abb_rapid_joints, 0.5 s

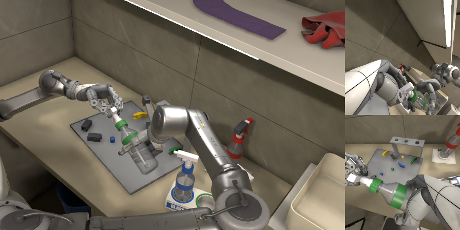R joints 80 50 -74 102 -79 62 -103, 494 15 194, -59 47 -65, 77 10 -63, 51, tips 13 17 134, 25 88 135, 7 82 134, -11 85 131. L joints 11 44 -6 115 -82 42 -151, 519 141 254, -5 -96 -26, -98 10 -17, 10, tips 16 -36 134, 26 -62 135, 7 -61 135, -11 -47 60. Torso joints 713. Base. Camera 29 -606 976, 55 55 -63, 75 -65 10
T_ROB_R: MoveAbsJ [79.6,50.1,-74.3,101.8,-78.7,62.0,-102.8], vmax, fine, tool0;
T_ROB_R: g_MoveTo 51.3;
T_ROB_R: Set_thumb [13.2,17.5,133.5];
T_ROB_R: Set_index [25.4,87.7,135.1];
T_ROB_R: Set_middle [6.8,82.3,134.4];
T_ROB_R: Set_ring [-11.0,85.1,131.1];
T_ROB_L: MoveAbsJ [11.1,44.0,-5.7,115.3,-82.0,41.5,-150.6], vmax, fine, tool0;
T_ROB_L: g_MoveTo 9.9;
T_ROB_L: Set_thumb [16.1,-35.5,133.8];
T_ROB_L: Set_index [26.3,-61.8,135.4];
T_ROB_L: Set_middle [6.8,-61.4,135.2];
T_ROB_L: Set_ring [-10.9,-46.8,60.2];
Set_torso [713.4];
Set_base [0.0,0.0,0.0];

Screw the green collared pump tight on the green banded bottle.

T_ROB_R: MoveAbsJ [79.5,50.1,-74.3,101.6,-78.7,61.9,-103.0], vmax, fine, tool0;
T_ROB_R: g_MoveTo 60.4;
T_ROB_R: Set_thumb [12.5,12.5,133.9];
T_ROB_R: Set_index [24.5,90.0,135.7];
T_ROB_R: Set_middle [6.8,89.2,135.6];
T_ROB_R: Set_ring [-11.0,89.4,131.3];
T_ROB_L: MoveAbsJ [16.8,55.8,-9.7,119.7,-93.9,46.6,-107.1], vmax, fine, tool0;
T_ROB_L: g_MoveTo 0.0;
T_ROB_L: Set_thumb [12.1,-67.5,119.9];
T_ROB_L: Set_index [22.2,-45.7,128.5];
T_ROB_L: Set_middle [5.6,-46.1,127.6];
T_ROB_L: Set_ring [-10.9,-46.6,60.2];
Set_torso [714.8];
Set_base [-0.1,0.0,0.0];
